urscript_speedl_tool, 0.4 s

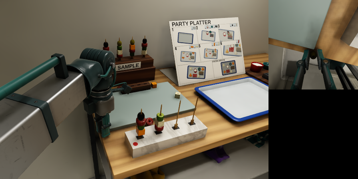R -88 423 451, 0 100 0, 65 0 -76, 18. Base. Camera 442, 1 52 86, 100 -3 0

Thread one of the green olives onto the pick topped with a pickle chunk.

speedl(in_tool([0.034, 0.040, -0.176, 0.00, 0.00, 0.00]), a=5)
rq_move(216)
set_base([0.000, 0.000, 0.000])
